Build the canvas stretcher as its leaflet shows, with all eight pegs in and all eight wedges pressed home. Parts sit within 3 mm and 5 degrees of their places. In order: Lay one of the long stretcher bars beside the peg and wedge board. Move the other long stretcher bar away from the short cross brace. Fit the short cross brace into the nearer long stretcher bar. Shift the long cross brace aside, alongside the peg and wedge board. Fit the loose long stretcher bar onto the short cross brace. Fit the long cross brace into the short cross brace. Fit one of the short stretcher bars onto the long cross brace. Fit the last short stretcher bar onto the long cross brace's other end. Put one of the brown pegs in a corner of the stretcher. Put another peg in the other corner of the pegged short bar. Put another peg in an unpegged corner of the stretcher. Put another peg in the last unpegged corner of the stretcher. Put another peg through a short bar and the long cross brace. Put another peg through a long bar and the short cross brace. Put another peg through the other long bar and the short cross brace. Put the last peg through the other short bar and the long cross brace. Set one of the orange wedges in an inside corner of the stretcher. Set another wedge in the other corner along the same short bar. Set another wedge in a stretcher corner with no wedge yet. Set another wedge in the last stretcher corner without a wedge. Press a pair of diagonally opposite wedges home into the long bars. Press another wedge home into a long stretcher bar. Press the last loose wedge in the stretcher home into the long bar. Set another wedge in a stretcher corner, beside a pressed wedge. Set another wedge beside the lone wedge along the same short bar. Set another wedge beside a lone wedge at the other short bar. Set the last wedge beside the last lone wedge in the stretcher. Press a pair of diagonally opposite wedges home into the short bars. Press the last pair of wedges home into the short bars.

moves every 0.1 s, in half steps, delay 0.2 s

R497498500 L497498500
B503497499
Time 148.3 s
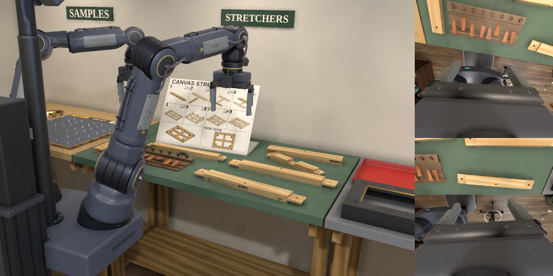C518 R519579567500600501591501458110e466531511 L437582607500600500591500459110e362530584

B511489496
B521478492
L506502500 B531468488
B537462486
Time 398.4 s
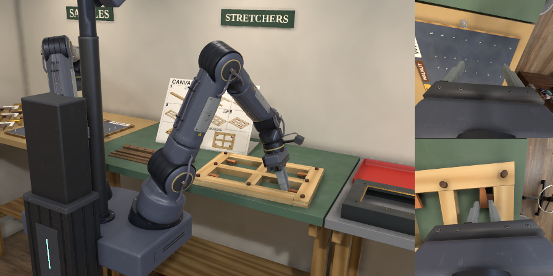C518 R566638550530594486459499409021e509533513 L360607683500600500458500409089e371536606

hold
hold
R500498497502500501505 L500498497500500500503
hold
hold
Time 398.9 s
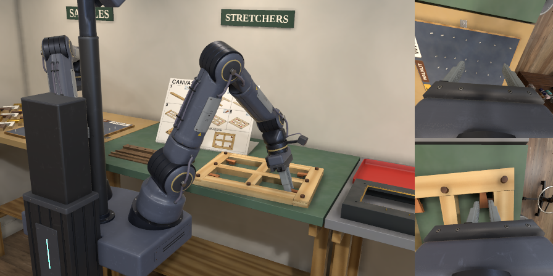C518 R567638549530594486459499409021e509533513 L360607683500600500458500409089e371536606

hold
R498500499
hold
R498486499 L518502491500494500500
R498460499 L549506479500484500500
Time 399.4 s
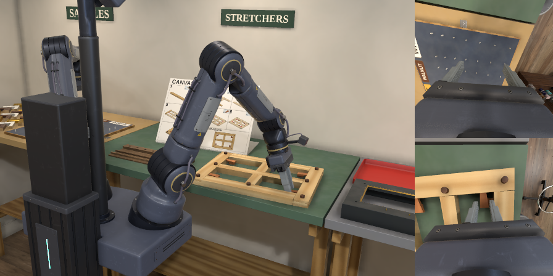C518 R568638549530594486459499409026e509533513 L360607683500600500458500409092e371536606

R500454497 L581510463500476500500
R500474497 L605514452500470500500
L616514451500468500500
L621516450500466500500
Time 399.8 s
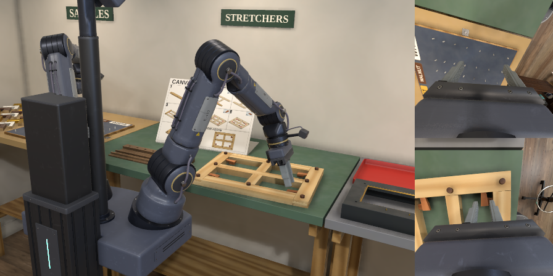C518 R567631549530594486459500409026e505532510 L373609677500600500470500405092e371533600

L618516450500466500500
L616516449501466498500
L616516449500464497500
L618516450498464499500
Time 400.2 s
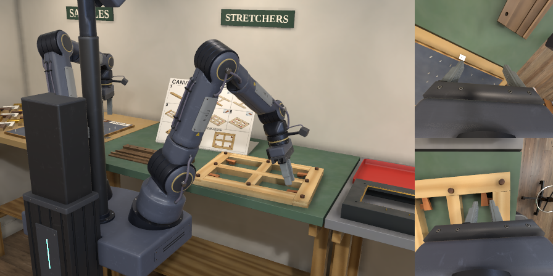C518 R568631549530594486459499409026e506532510 L399612667500600500495500400092e373531596

L616514451500466500500
L619516448500464500500
L615516450500464497500
L618516450500466497500
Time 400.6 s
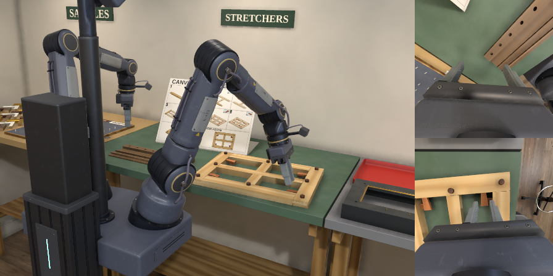C518 R568631549530594486459499409026e506532510 L425616656499600500521501402092e381531598

L618516450500466500500
L619516448500464500500e584506503
L616516449500464497500
L615514450500466497500
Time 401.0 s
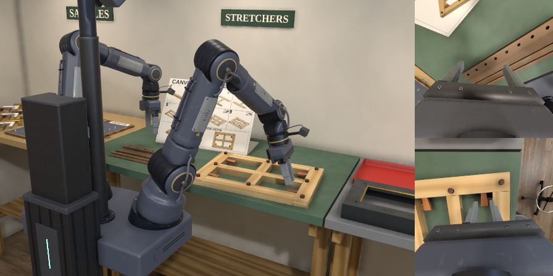C518 R568631549530594486459499409026e506532510 L451620645499600500546501411092e397532600

L616516451501466498500
L614516452501466498500
L615516450498466499500
L615516450498466499500
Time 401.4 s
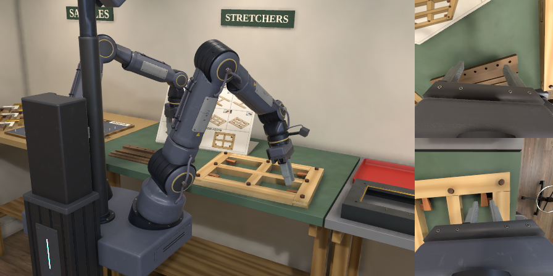C518 R568631549530594486459499409026e506532510 L477624635500600501567501426092e416536598

L614516452501466498500
L611516452501468498500
L598520457500472497500
L584526466500474497500
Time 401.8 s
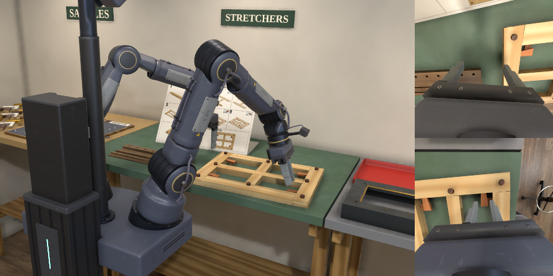C518 R568631549530594486459499409026e506532510 L503627624499600501584501446092e437546594

L556534477501482498500
L525542489
L501534498
L496516502498500499500
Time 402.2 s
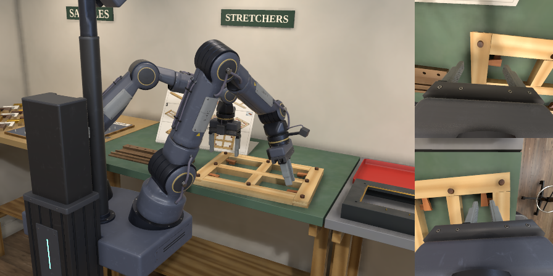C518 R568631549530594486459499409026e505532510 L518633618499600501591501459092e447554591

hold
hold
hold
hold
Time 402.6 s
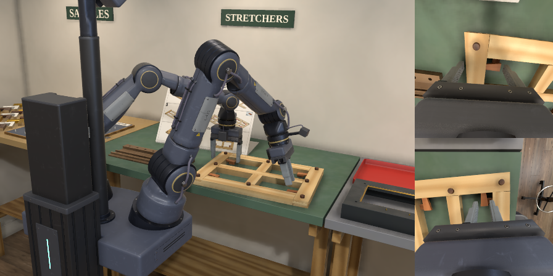C518 R568631549530594486459499409026e505532510 L519638618500600500592500460092e449556592

hold
R496498499 L494500500
hold
R497496500
hold
R497498500
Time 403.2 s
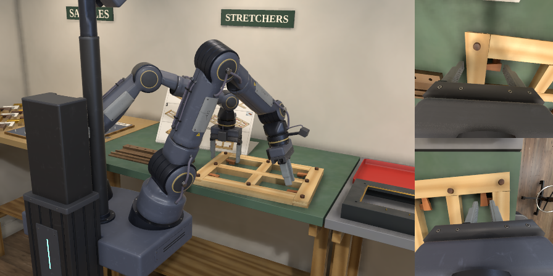C518 R568631549530594486459499409026e505532510 L519638618500600500592500460092e448555592

R497498500500498500540
R500494500500482503540
R504490498502464507540
R508490496502450510540
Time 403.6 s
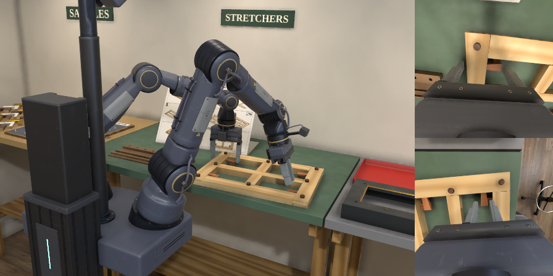C518 R568631549530595487461499408026e505532509 L519638618500600500592500460092e448555592

R510494498503438513540
R507498498501436514539 L497498500
R508500496498436514500
R508500496497434513500
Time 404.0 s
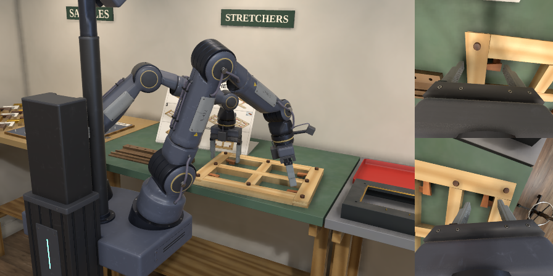C518 R570629549524597500500499400077e503531508 L519638618500600500592500460092e448555592

R507500495496432515500
R505498494494434513500
R508498494493434512500
R509500492491434511500
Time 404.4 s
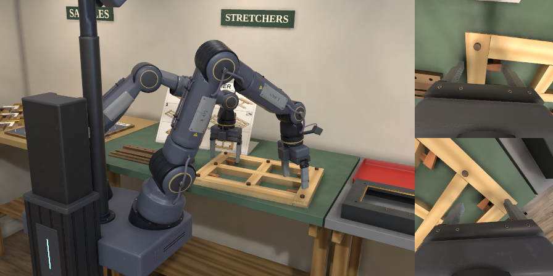C518 R572630548512599506548500412094e507532510 L519638618500600500592500460092e448555592

R508502491489434509500
R506508492491442508500
R506518492491452505500
R502532494496472502500
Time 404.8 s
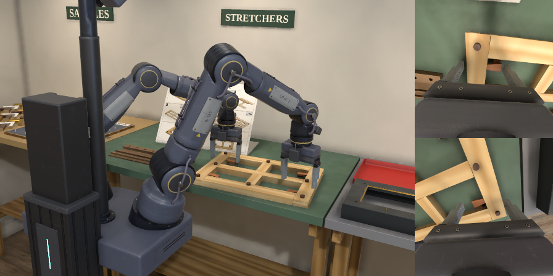C518 R574630547502600503583500445094e513535513 L519638618500600500592500460092e448555592

R498540499
R498526499
R497508500
hold
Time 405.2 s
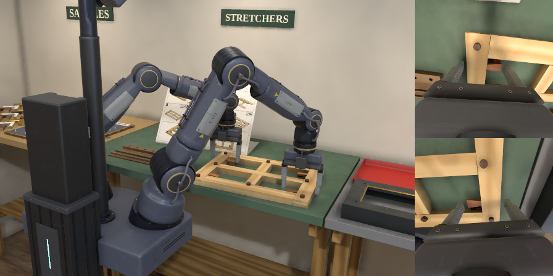C518 R575638546500600500592501460094e517537515 L519638618500600500592500460092e448555592

hold
R500498497498500499460 L496500499500500500460
R501500496498502499460 L496502499501500498460
R500500497498502499460 L496502499501500498460
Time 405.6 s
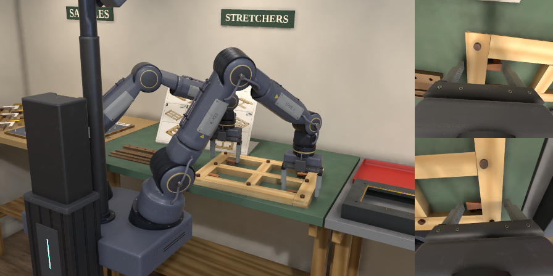C518 R575638546500600500591500460094e517537515 L519638618500600500592500460092e448555592

R498500499500500500460
R498498499500500500460 L498498499500500500460
R497500500500500500460 L498498499500500500460
R497500500500500500460 L498498499500500500460
